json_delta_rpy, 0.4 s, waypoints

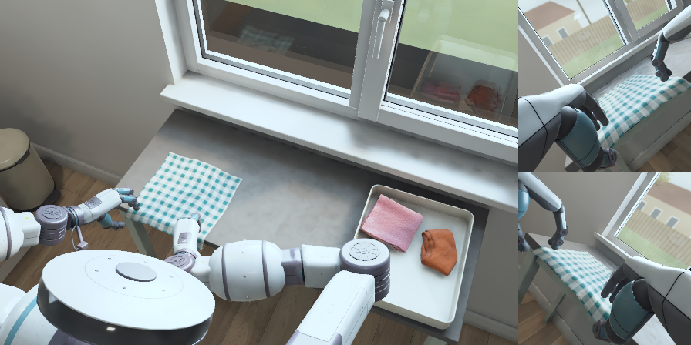R 529 217 25, 35 14 -93, 86 35 38, 46, tips 21 25 153, 30 91 155, 5 91 154. L 526 441 27, 36 -14 -92, -90 20 -38, 46, tips 21 -24 153, 30 -91 155, 6 -91 154. Base. Camera -32 -322 1315, 53 29 -80, 42 -91 -4

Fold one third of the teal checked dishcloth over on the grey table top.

{"right": {"position": {"x": 0.9, "y": 4.4, "z": -17.8}, "rotation": {"roll": 12.8, "pitch": -22.3, "yaw": -8.5}, "thumb": {"thumb_x": -0.1, "thumb_y": 0.1, "thumb_z": 0.0}, "index": {"index_x": 0.2, "index_y": -0.1, "index_z": 0.4}, "middle": {"middle_x": 0.1, "middle_y": 0.0, "middle_z": 0.6}}, "left": {"position": {"x": 0.0, "y": -0.5, "z": -17.5}, "rotation": {"roll": -9.1, "pitch": -23.7, "yaw": 4.1}, "thumb": {"thumb_x": 0.2, "thumb_y": 0.1, "thumb_z": 0.0}, "index": {"index_x": 0.3, "index_y": -0.8, "index_z": 0.1}, "middle": {"middle_x": -0.1, "middle_y": 0.1, "middle_z": 0.2}}, "base": {"forward": -0.1, "left": 0.0, "turn_left": 0.0}}
